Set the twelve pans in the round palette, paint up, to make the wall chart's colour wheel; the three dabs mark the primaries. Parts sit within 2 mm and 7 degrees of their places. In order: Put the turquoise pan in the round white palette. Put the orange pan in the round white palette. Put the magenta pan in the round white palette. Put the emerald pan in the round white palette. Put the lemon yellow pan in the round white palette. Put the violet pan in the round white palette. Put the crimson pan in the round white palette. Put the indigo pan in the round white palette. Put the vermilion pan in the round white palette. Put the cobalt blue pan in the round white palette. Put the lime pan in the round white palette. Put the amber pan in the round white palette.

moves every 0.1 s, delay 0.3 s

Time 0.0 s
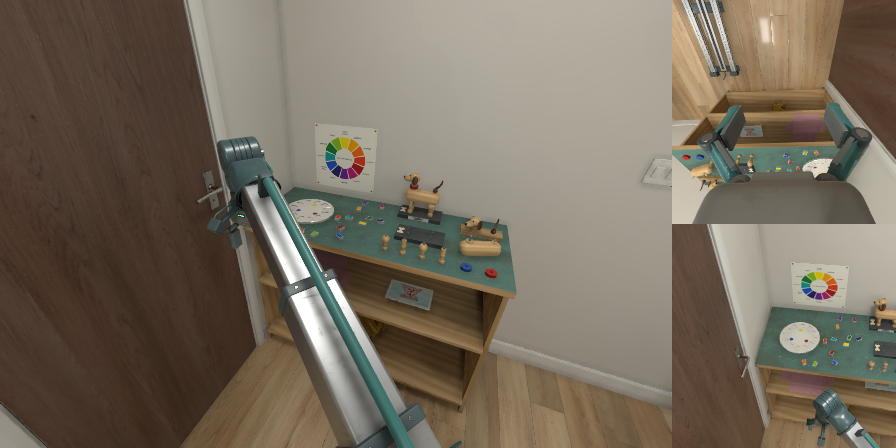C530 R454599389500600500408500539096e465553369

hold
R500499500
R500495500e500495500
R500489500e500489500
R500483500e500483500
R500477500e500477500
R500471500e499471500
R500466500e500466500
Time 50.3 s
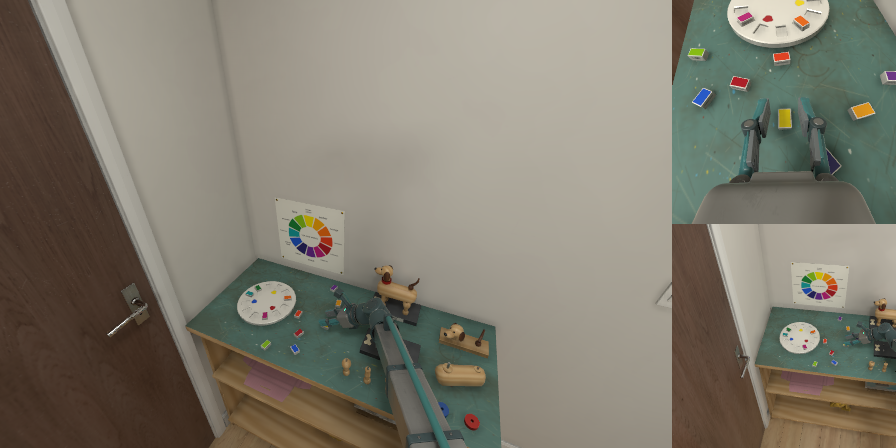C530 R492711436427555540548500588036e535674390

hold
hold
R500501499500500500480
hold
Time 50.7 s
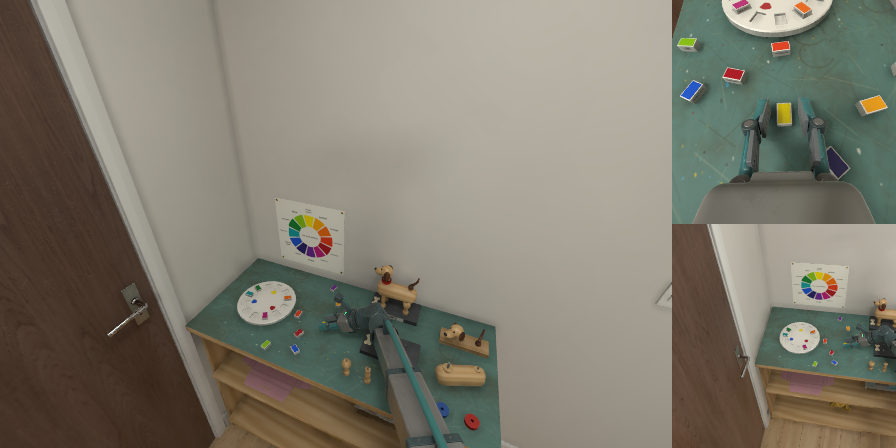C530 R492715437427556539548500588036e535677390

R500500500
hold
hold
hold
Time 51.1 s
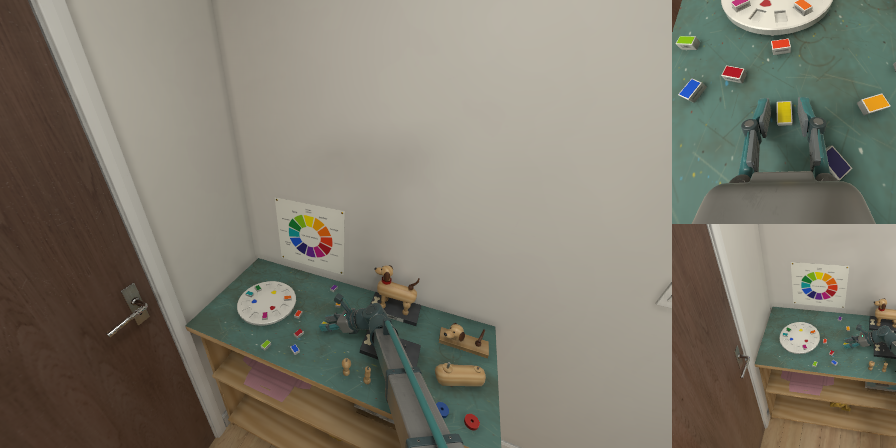C530 R492716436427556539548500588028e535677390

hold
R500500500500500500496
hold
hold
hold
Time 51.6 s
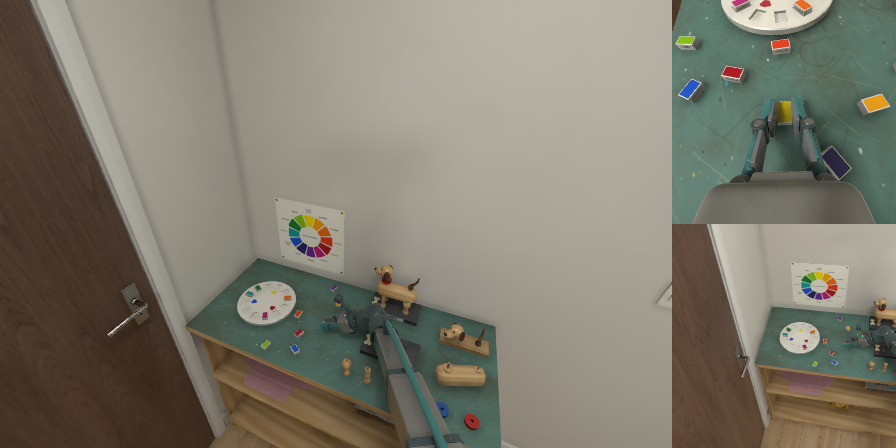C530 R492716436427556539548500588019e535677390

hold
R500491500501500500500
R499481501503501500500
R493470505506505501500
R486466511509511503500
R479468517510516505500
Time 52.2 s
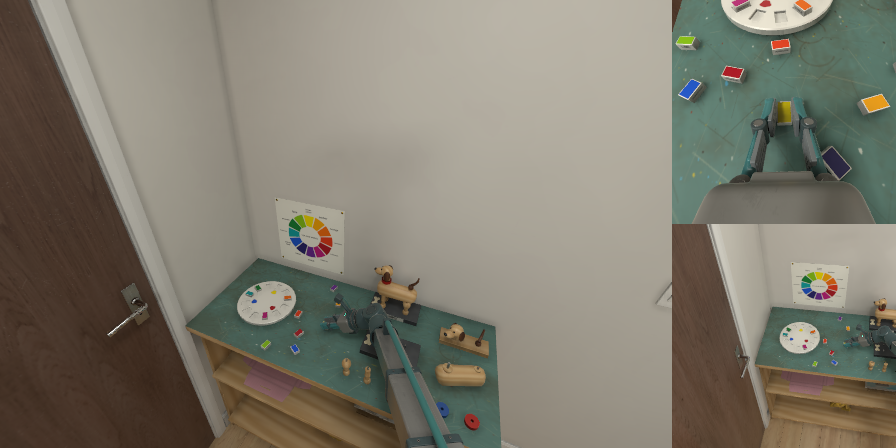C530 R492714437427555540548500588019e535675390

R475474520511519507500
R474481522511520508500
R473486523511520509500
R473489524510521509500
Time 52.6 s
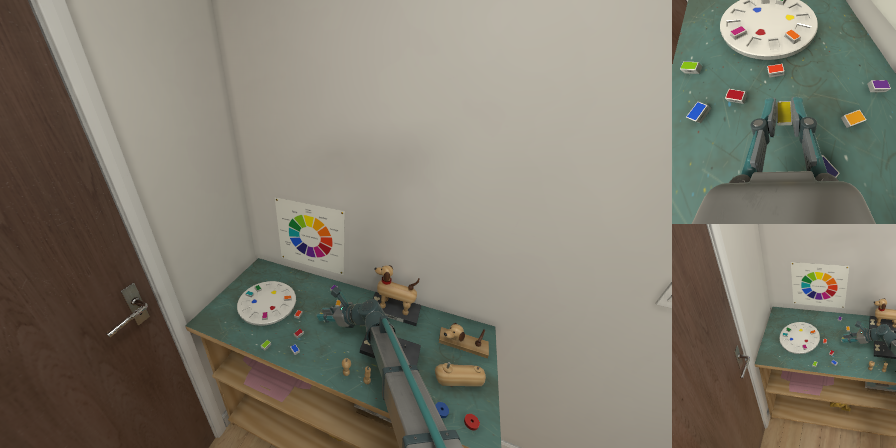C530 R487704440431549553558494582019e528670386

R472491524509522508500
R471493525507523508500
R470494526505523507500
R470496526503524506500
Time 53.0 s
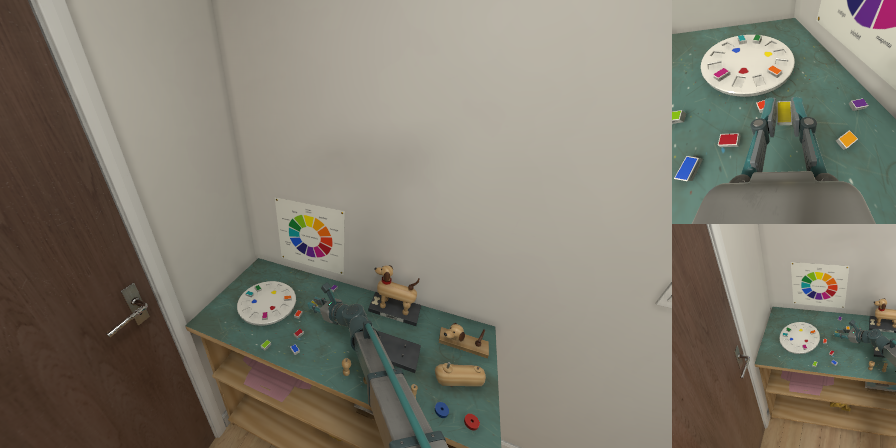C530 R478699448441536572575492566019e515673383

R469497527501524505500
R469498527499524505500
R468499527498524505500
R469499527497524504500
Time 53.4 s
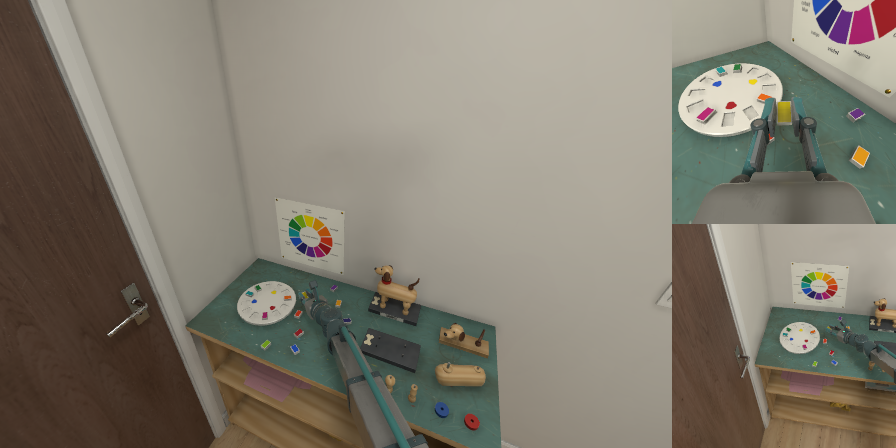C530 R469697456459527587590495544019e497675384

R469500527495524504500
R470501527493523503500
R471504527490522503500
R471505526489522502500
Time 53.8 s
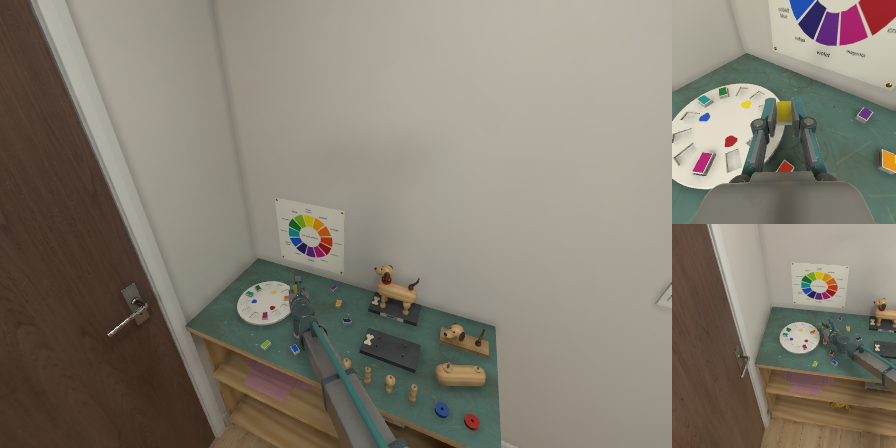C530 R459697465482528594598501519019e476674390

R472507526487521502500
R472509525487521502500
R473512525486520501500
R475516524488519501500
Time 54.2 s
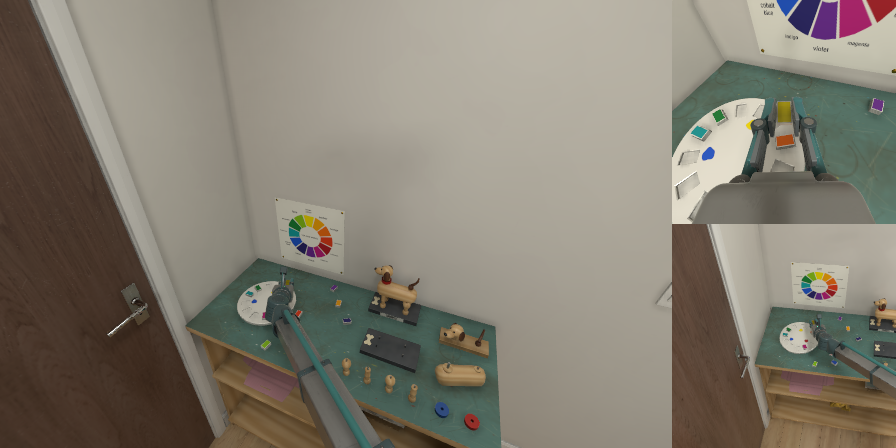C530 R450698474504537593600504493019e456671401

R478520521489517500500
R484523515492513500500
R490523510494508499500
R496517505
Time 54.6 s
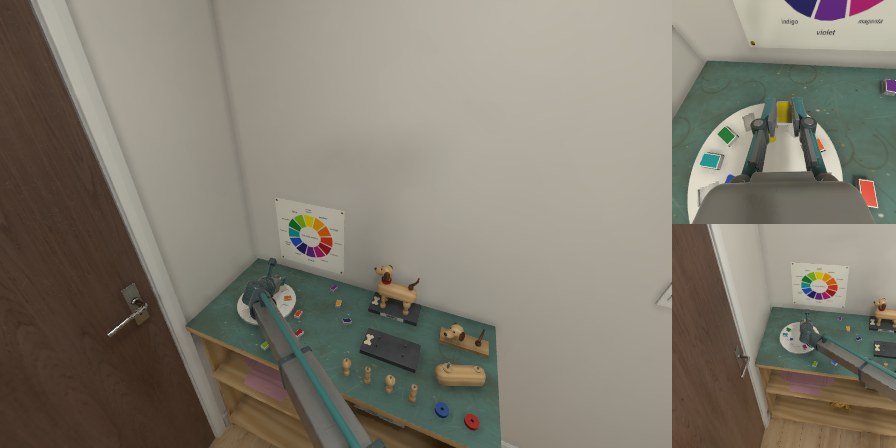C530 R441702482523550583596503471019e438669415

hold
hold
hold
R500500500
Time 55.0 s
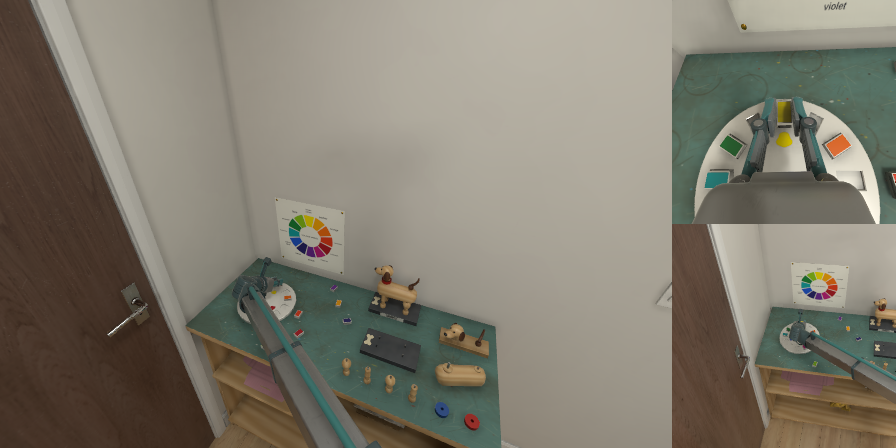C530 R438709485531555577593500462019e433673421

hold
R500502500
R500505501500501500500
R500508501
R500508501
R500508500
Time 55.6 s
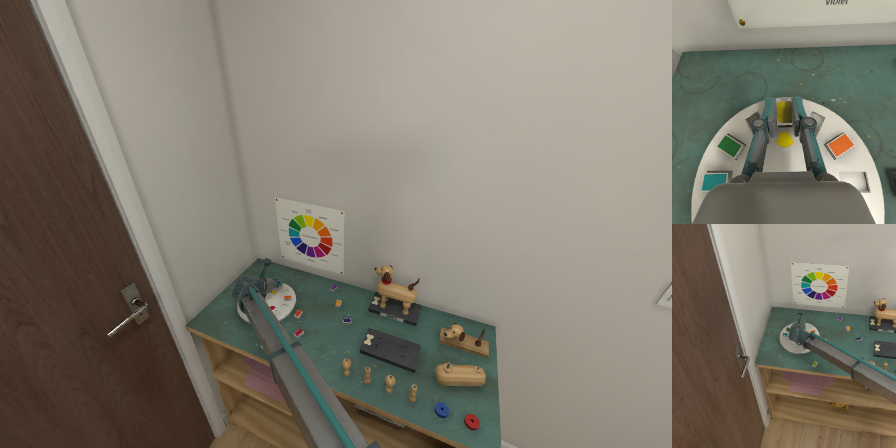C530 R438710485531555577592500462019e433673421

R500506500
hold
R500502500
hold
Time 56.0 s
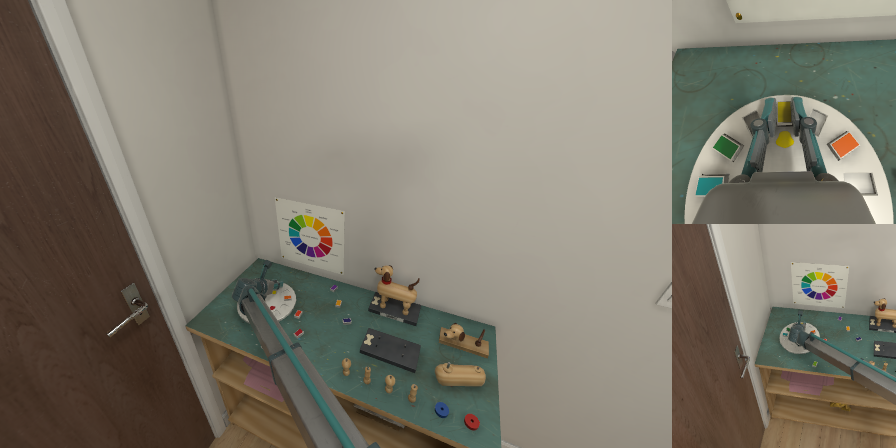C530 R438713486532555577592500461019e432676421

hold
R500500500500500500512
hold
hold
hold
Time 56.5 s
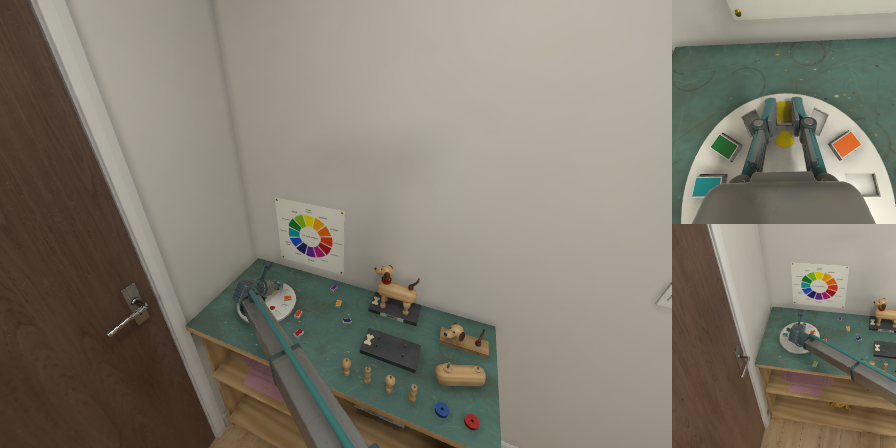C530 R438713486532555577592500461020e432676421

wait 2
R501492500
R504484500501500501500
R517476500502501501500
R532473500502502501505
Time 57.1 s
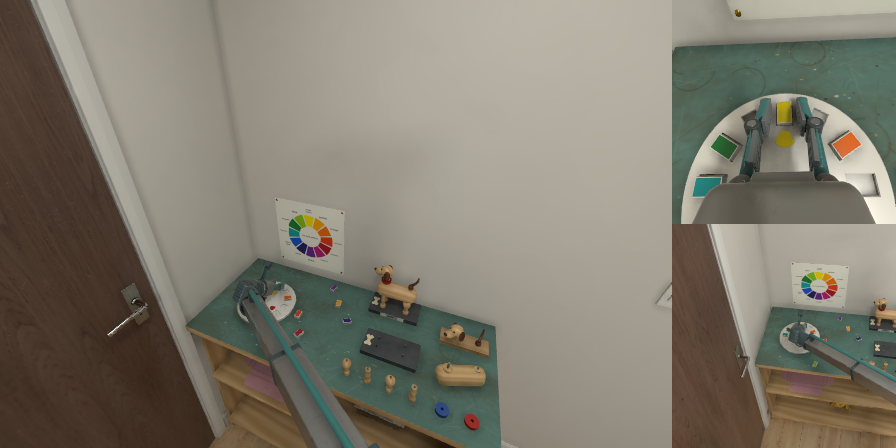C530 R438713486532555577592500461031e432676421

R547476500502504501500
R557481500501504501500
R562487500501505500500
R566491501501505500500
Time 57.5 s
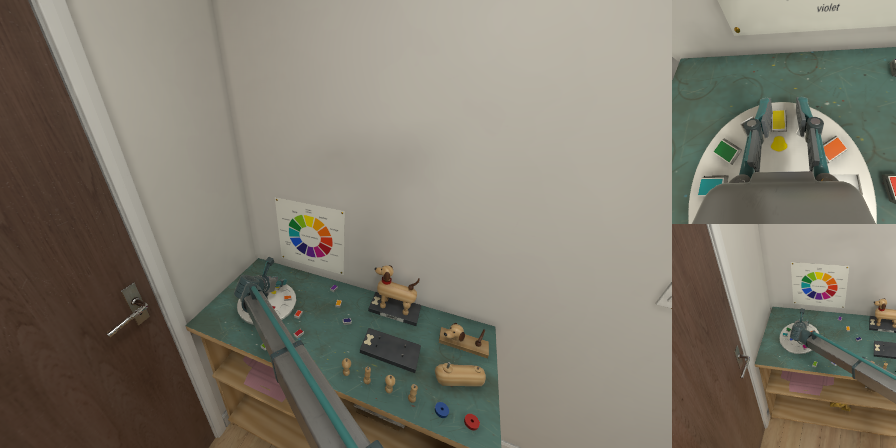C530 R444706486533554577592502460031e439669420

R566496501501505500500
R567499501500506499500
R566503500500506499500
R565505500499506499500
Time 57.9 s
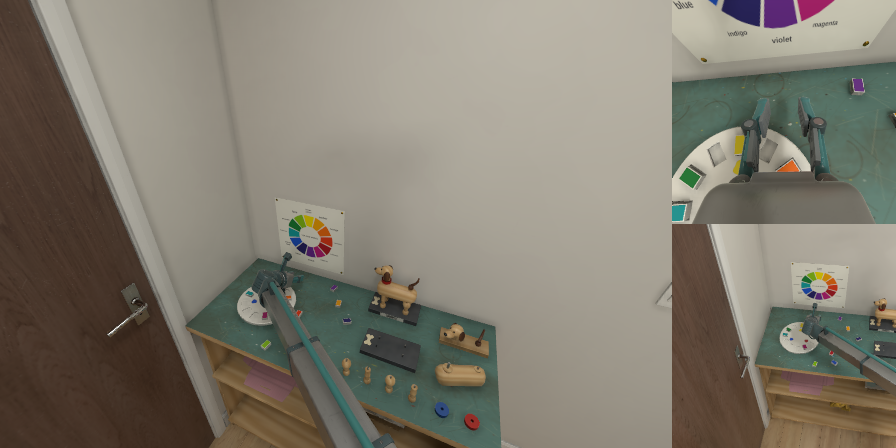C530 R464702486536554576589503455036e456666420

R560509500499505499500
R552513500499504499500
R538516500498503499500
R524517500
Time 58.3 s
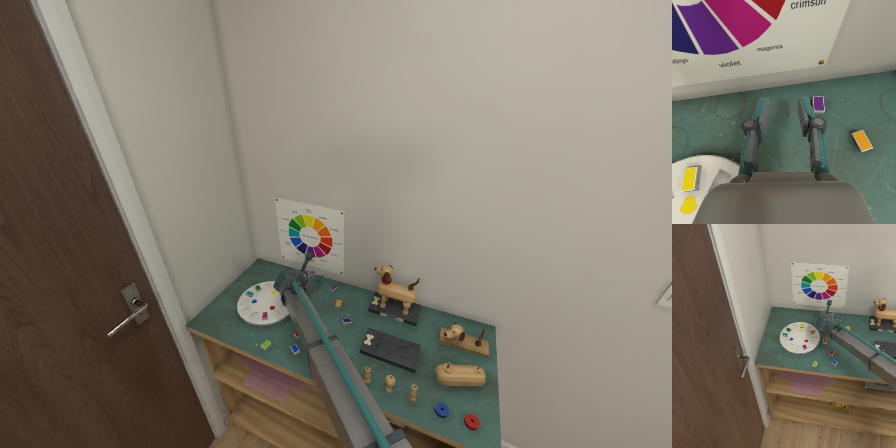C530 R485702486541554574586502450036e473667421

R512513501
hold
hold
hold
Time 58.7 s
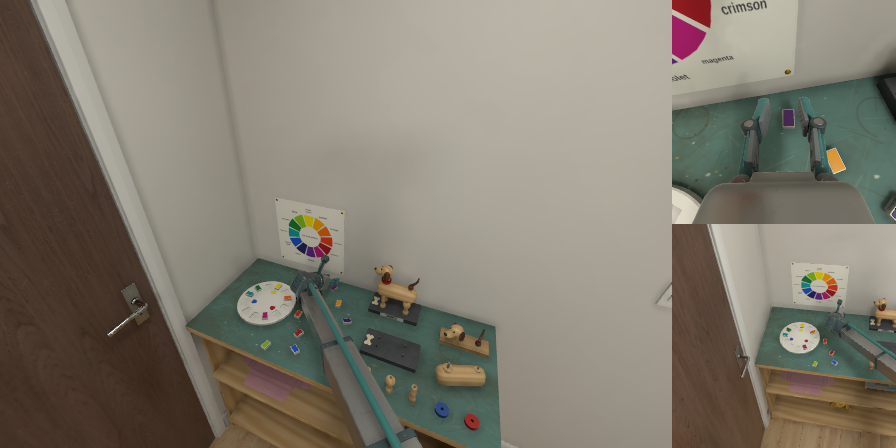C530 R497707486544555571585500447036e480671422

hold
R499508500500501499500
R499515500
R499519500
R500518500
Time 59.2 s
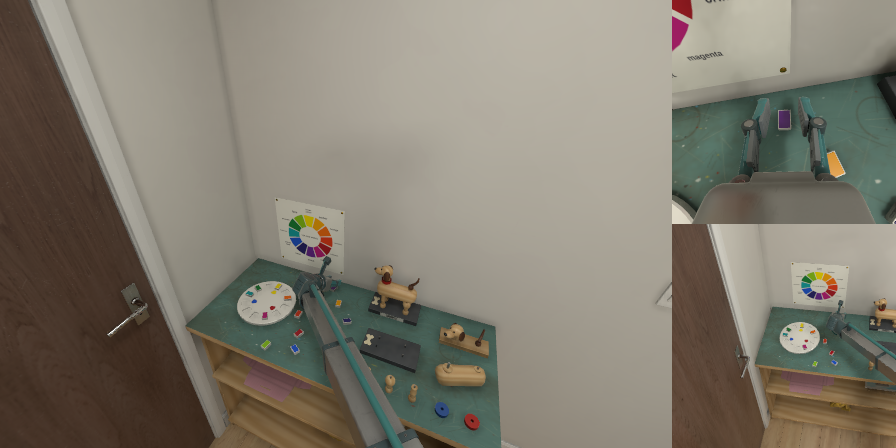C530 R498708486544555571585500447036e481672423

R500514500
R500509500
R500505500
hold
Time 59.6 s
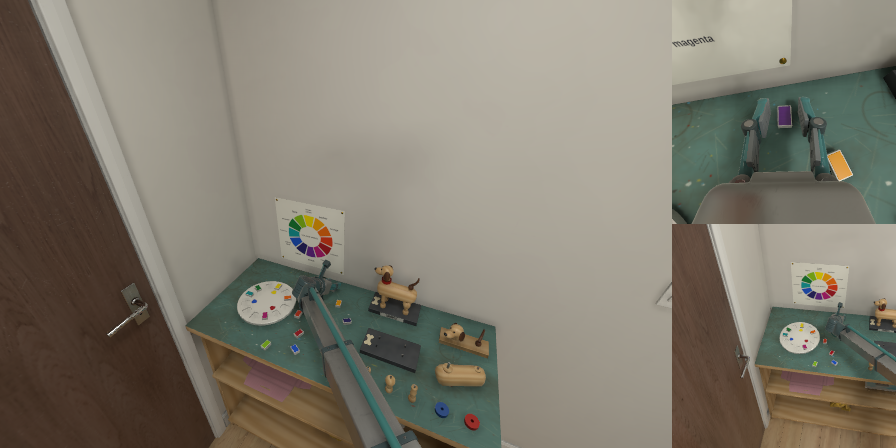C530 R498714486545554571584499446036e480678423

hold
R500500500500500500480
hold
hold
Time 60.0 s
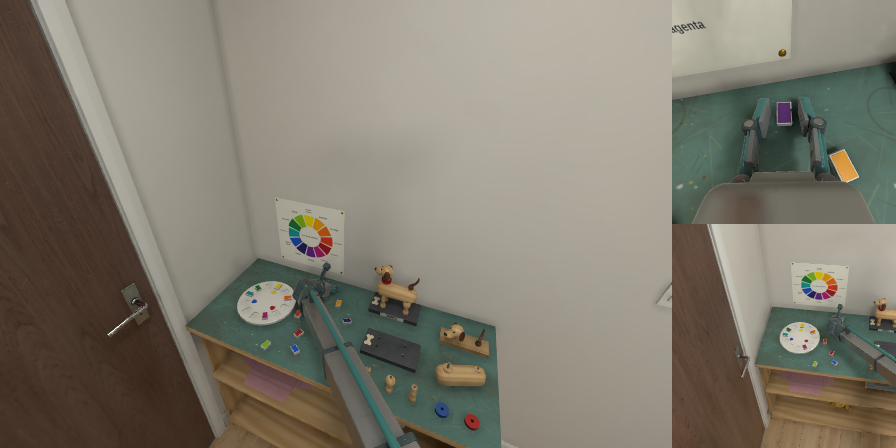C530 R498716486545554571584500446036e480679423

hold
hold
hold
hold
R500500500500500500496
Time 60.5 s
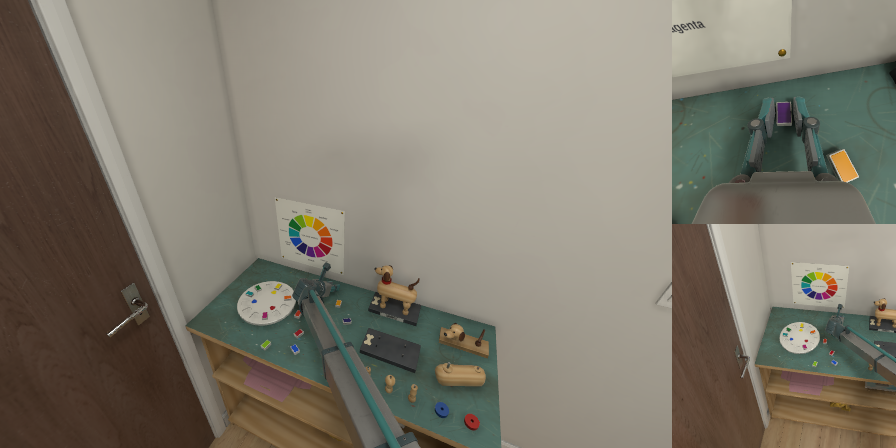C530 R498716486545554571584499446019e480679423

hold
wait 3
R499491500501500500500
R497482498502500501500
R484473491502499501500
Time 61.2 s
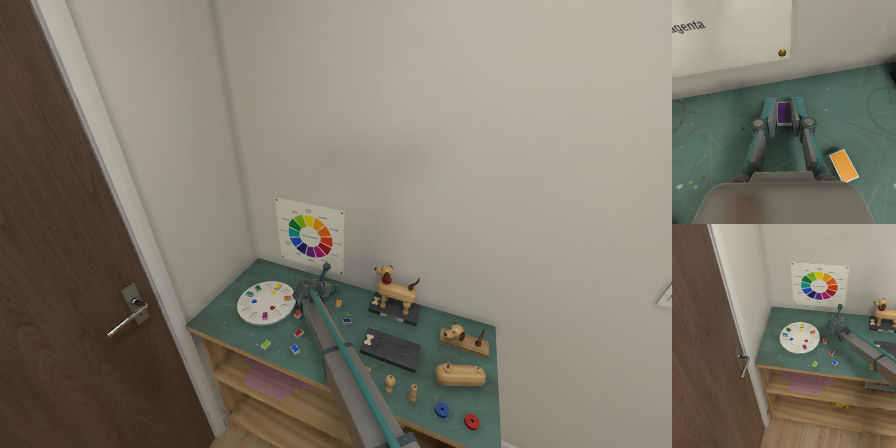C530 R498716486545554571584500446019e480679423

R470471484502498501500
R455474476502498501500
R447479472502497501500
R441484470501497501500
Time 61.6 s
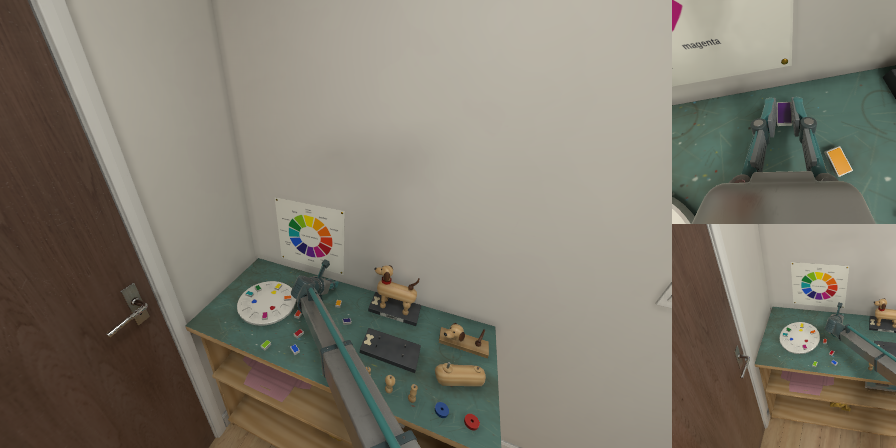C530 R494709484544553572585501447019e477673420

R439488469501496500500
R438492468500497500500
R438494468500496500500
R437496468
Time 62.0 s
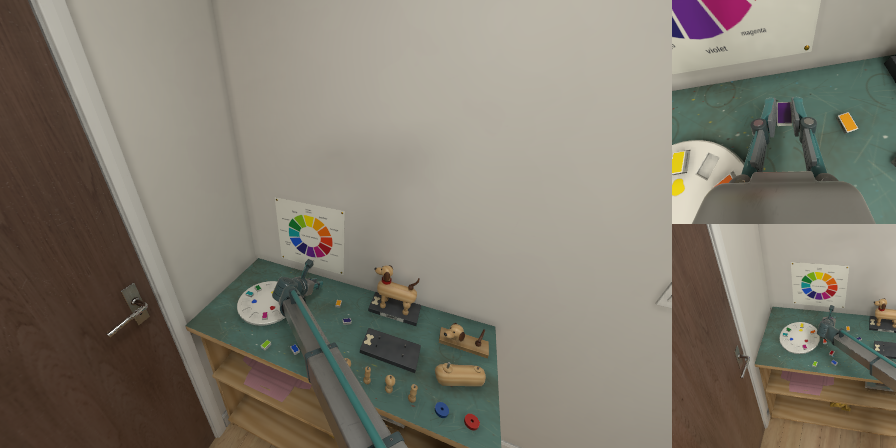C530 R476703475541553574587503450019e463668410

R437498468499496500500
R437500468499496500500
R437502468499496500500
R438504468499496500500
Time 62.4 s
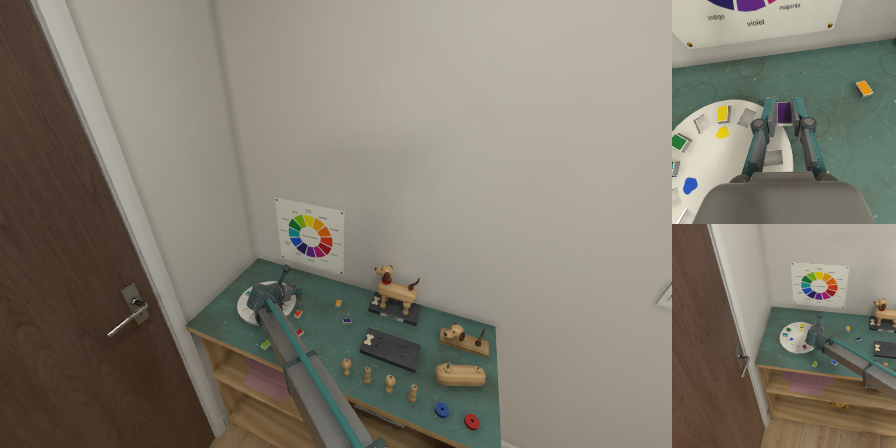C530 R455701464538552576588503453019e446666400

R439507469
R443511471499497499500
R450514475499497499500
R464518482498498499500
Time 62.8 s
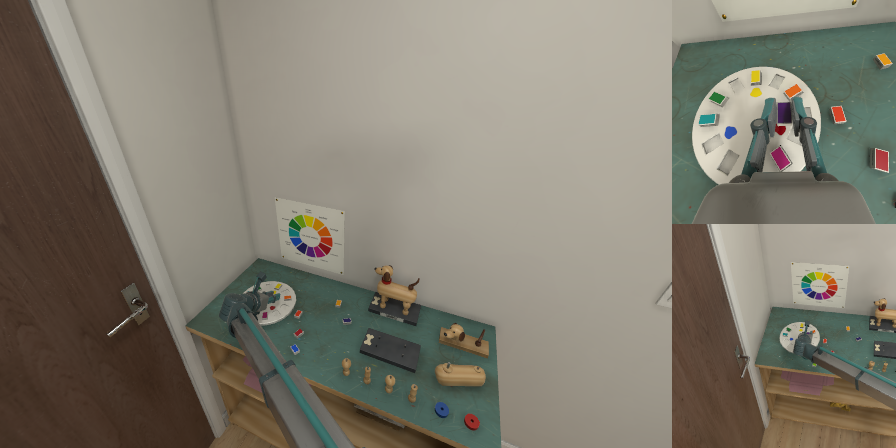C530 R435702454535553577590502457019e430667391

R478519489498498499500
R489514495
R496508498
hold
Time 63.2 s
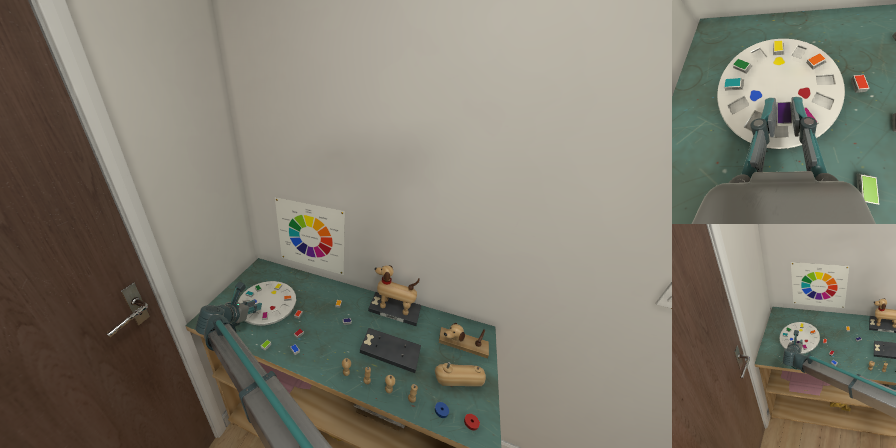C530 R422707447534554577591500459019e418671385

hold
hold
R500504500
R500507499
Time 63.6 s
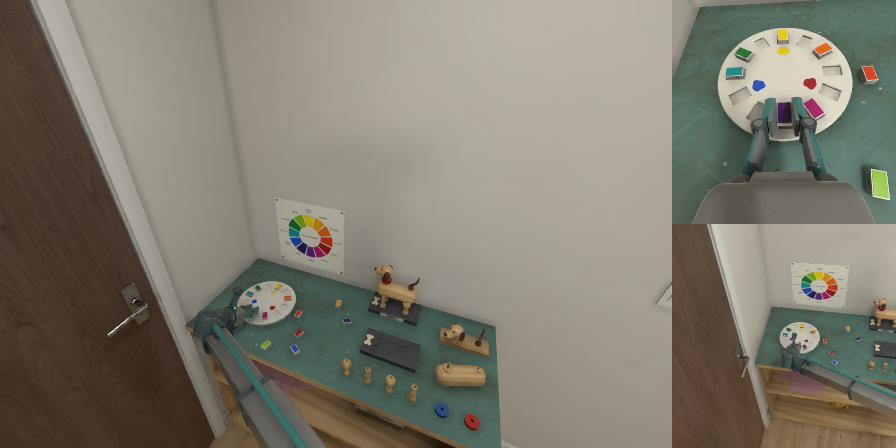C530 R421709447534554577592500460019e417673384

R500509499
R500509499
R501508500
R501507500
hold
